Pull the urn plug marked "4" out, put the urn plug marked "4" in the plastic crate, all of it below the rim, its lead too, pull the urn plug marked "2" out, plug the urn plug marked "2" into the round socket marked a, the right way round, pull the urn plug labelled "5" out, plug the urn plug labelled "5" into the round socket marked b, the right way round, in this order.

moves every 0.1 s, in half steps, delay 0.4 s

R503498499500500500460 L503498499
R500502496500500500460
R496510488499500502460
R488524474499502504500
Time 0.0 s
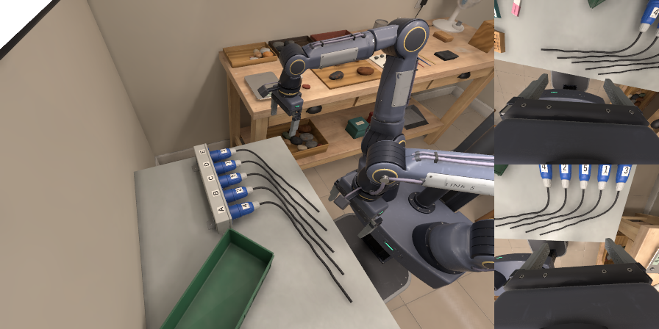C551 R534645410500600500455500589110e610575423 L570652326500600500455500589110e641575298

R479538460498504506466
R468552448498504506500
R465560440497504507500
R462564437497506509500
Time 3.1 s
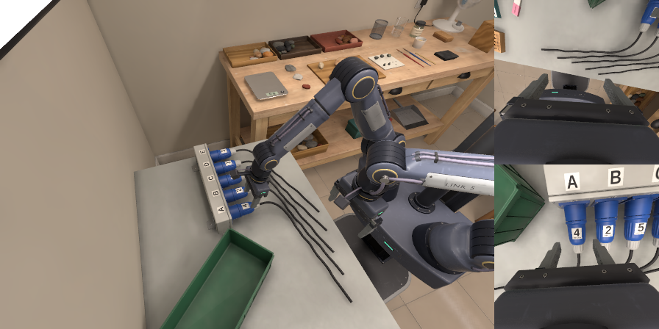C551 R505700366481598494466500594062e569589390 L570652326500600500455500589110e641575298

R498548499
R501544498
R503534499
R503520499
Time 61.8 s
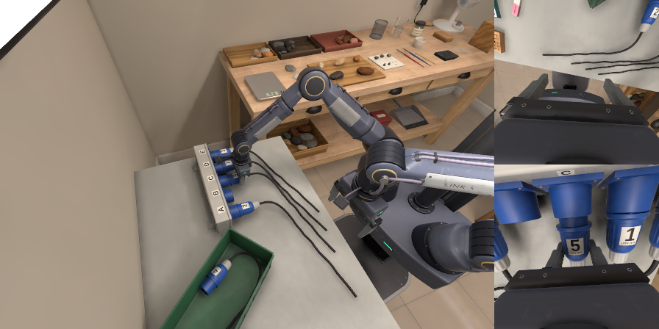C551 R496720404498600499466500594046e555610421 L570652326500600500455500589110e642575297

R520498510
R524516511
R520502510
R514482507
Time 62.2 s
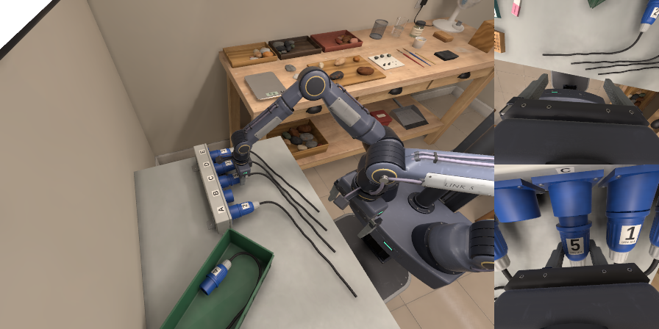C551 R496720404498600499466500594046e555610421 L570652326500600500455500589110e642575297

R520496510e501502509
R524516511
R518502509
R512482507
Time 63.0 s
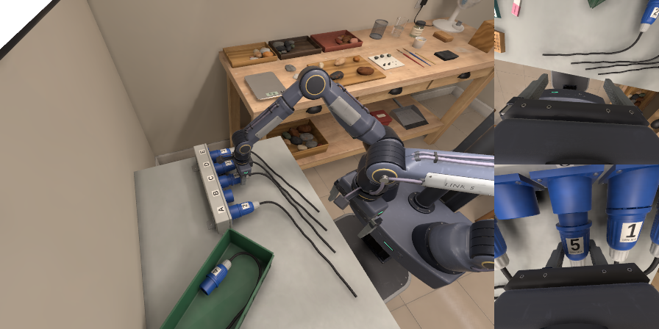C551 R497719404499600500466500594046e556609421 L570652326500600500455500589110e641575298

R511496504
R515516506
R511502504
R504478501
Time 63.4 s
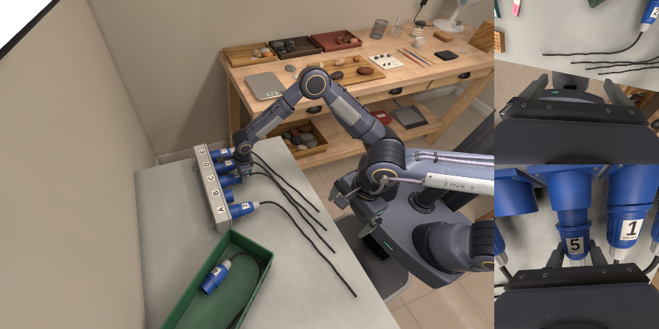C551 R498719405500600500466500594046e556609421 L570652326500600500455500589110e641575298

R506482502
R508500501
R507504503
hold
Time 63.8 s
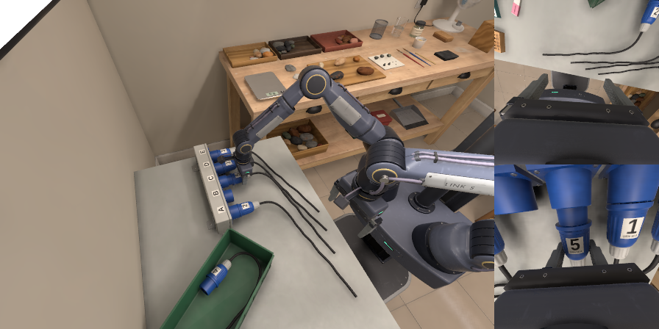C551 R499719405500600500466500594046e556609421 L570652326500600500455500589110e641575298

hold
R523500506
R538498512
R540496508
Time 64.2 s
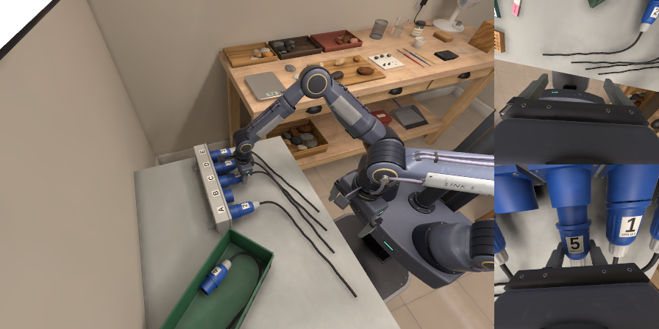C551 R499719405499600500466500594045e556609422 L570652326500600500455500589110e641575298

R530496499
R527496478
R529496457
R528496442
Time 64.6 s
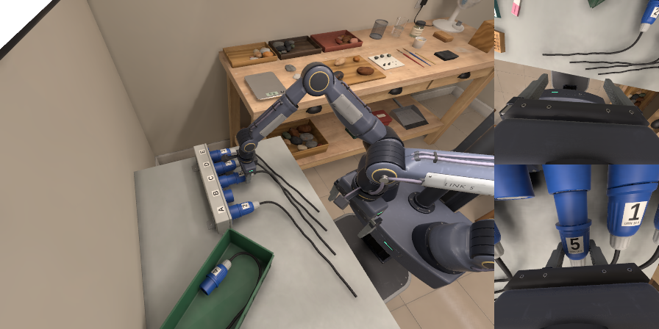C551 R504719407500600500467500594045e559606423 L570652326500600500455500589110e641575298

R523496438
R516496446
R509498459
R502498473
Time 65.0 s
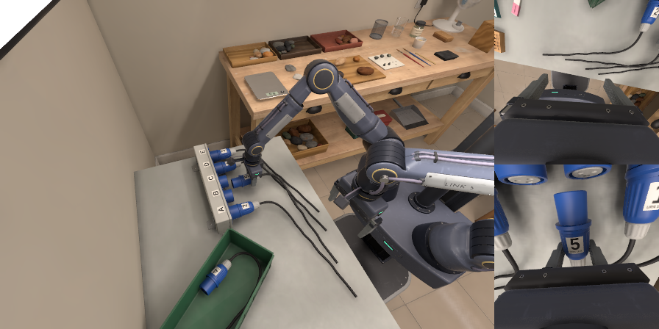C551 R510719399500600500467500594045e559603419 L570652326500600500455500589110e641575298

R496498483
R490496492
R488496493
R484496492
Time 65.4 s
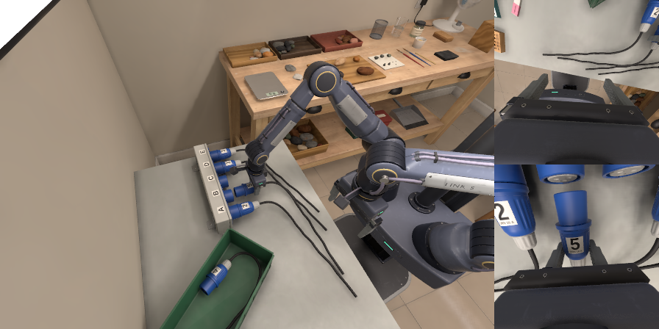C551 R511719390500600500467500594045e558602414 L570652326500600500455500589110e641575298

R484498492
hold
R498496499
hold
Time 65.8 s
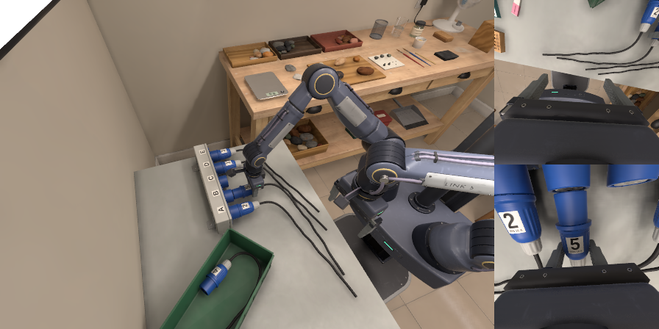C551 R509719389500600500467500594045e557603414 L570652326500600500455500589110e641575298

hold
R487496495
R474496490
R465494485
R454492481
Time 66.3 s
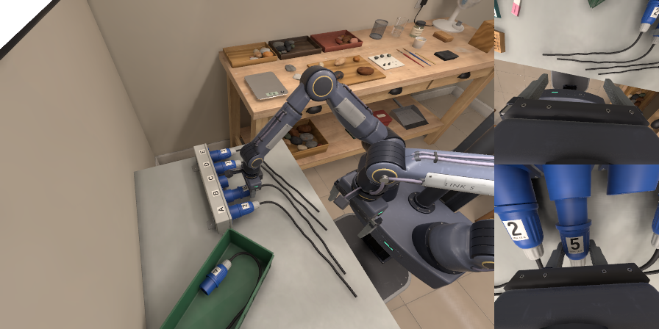C551 R507719388500600500466500594045e556605413 L570652326500600500455500589110e641575298

R443492476
R431490474
R431490474e482528491
R433490473
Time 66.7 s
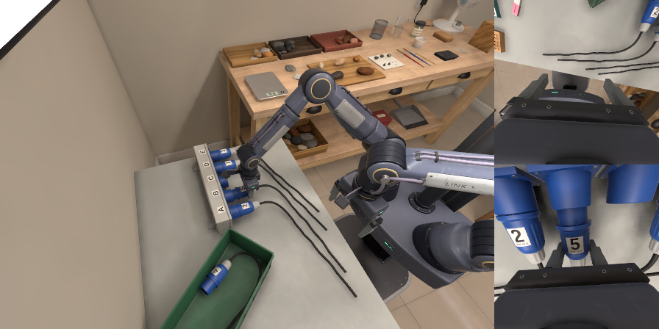C551 R504719387502600501467500594046e553608411 L571652326500600500455500589110e641575298

R441490476
R450490479
R458490482
hold
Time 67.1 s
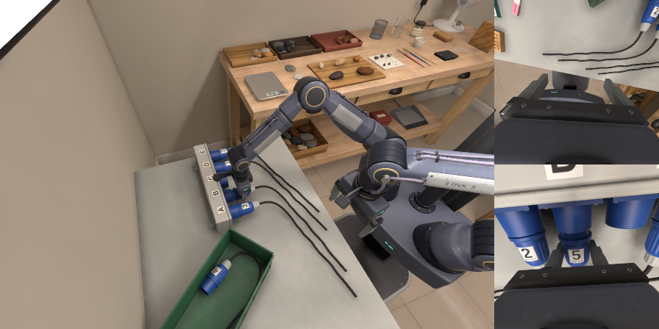C551 R496719384504600502467499594048e550614408 L571652326500600500455500589110e641575298

hold
hold
hold
R463490484
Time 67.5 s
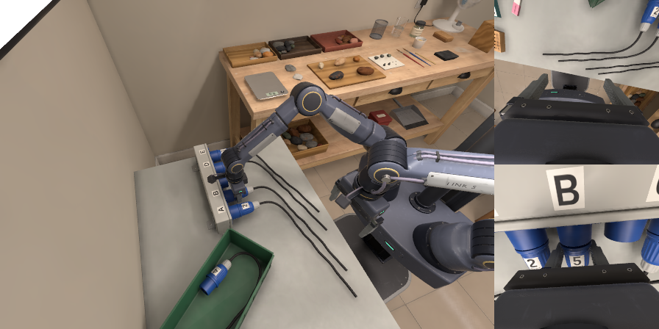C551 R493719383505600502466500594048e549616408 L571652326500600500455500589110e641575298

R461488483
hold
hold
hold
R480494490
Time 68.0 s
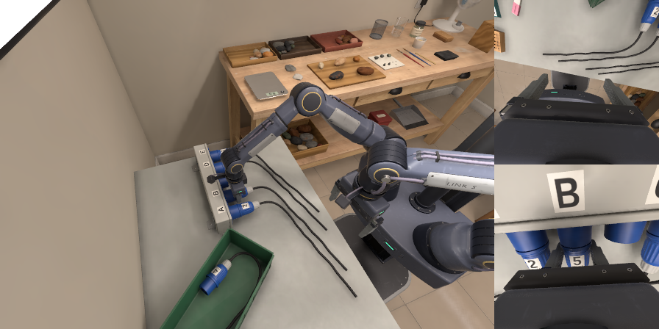C551 R493719382505600502467500594048e548616408 L571652326500600500455500589110e641575298

R496498499496500511514
R502500501
hold
L504498500
R504496501
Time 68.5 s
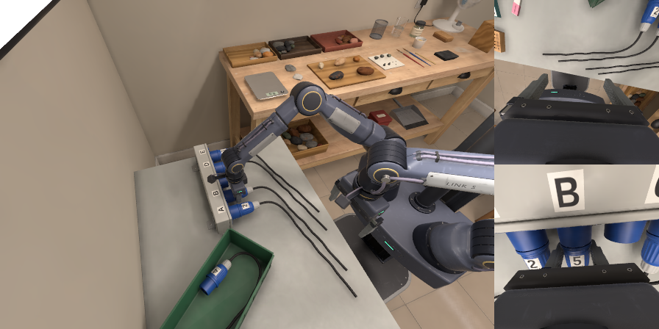C551 R493719382503600501467500594048e549615408 L571652326500600500455500589110e641575298

R506488502499500502500
R502476501
R503458499
R501442496
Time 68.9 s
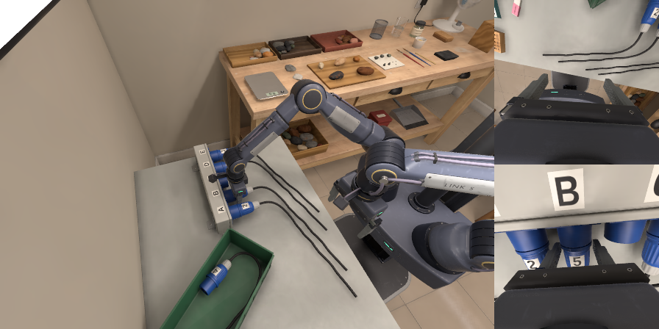C551 R493719383501600500467500594062e550613409 L570652325500600500455500589110e641575297

R509428499
R518422504
R529420509
R538426512
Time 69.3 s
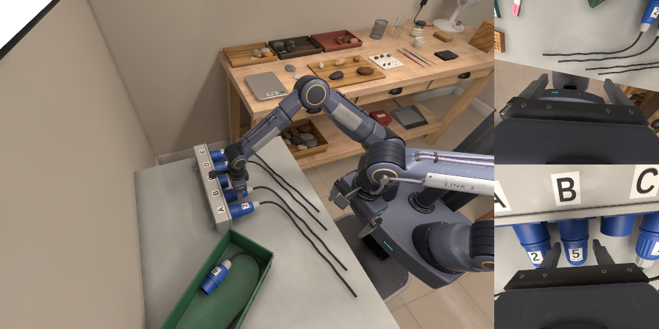C551 R493711383500600500467500594062e553609410 L570652326500600500455500589110e641575297

R542434513
R540448513
R531462509
R521474506
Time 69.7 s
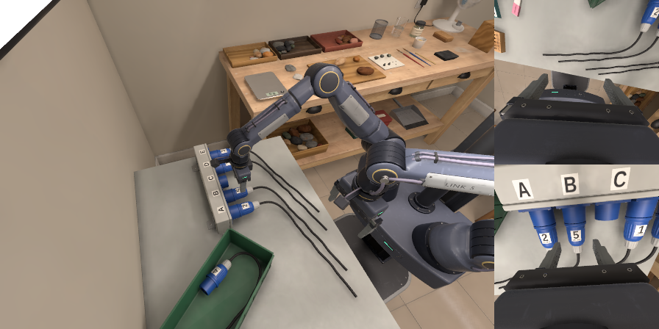C551 R498695385500600500467500594062e561598412 L570652325500600500455500589110e641575297

R512488502
hold
hold
hold
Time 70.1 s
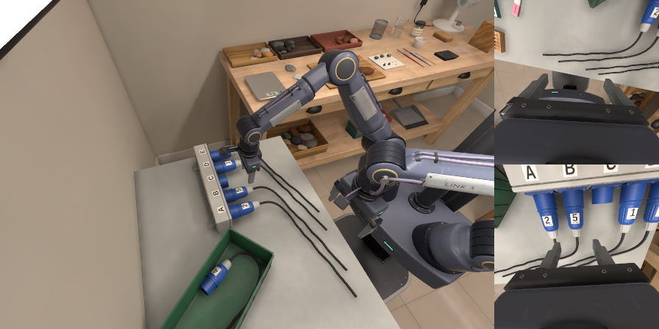C551 R505687387500600500467500594062e569592415 L570652325500600500455500589110e641575297

hold
hold
hold
hold
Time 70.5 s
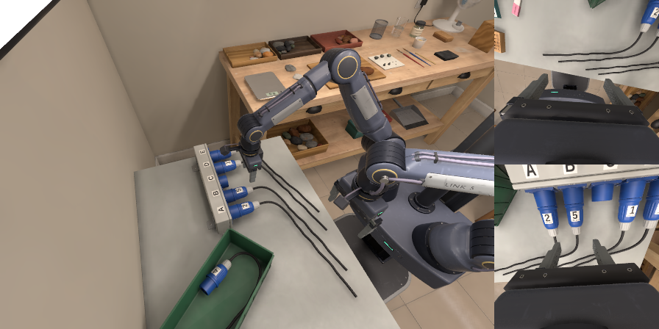C551 R505687387500600500467500594062e569592415 L570652325500600500455500589110e641575297

hold
hold
hold
hold
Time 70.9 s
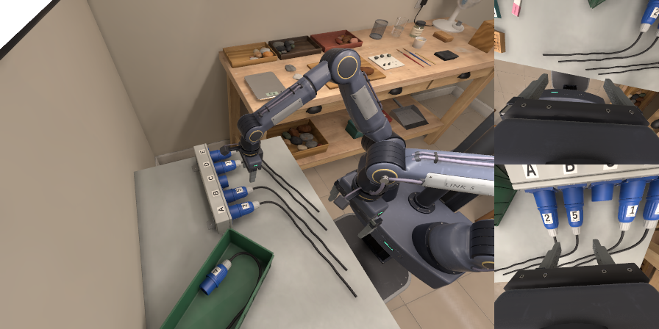C551 R505687387500600500467500594062e569592415 L570652325500600500455500589110e641575297

done
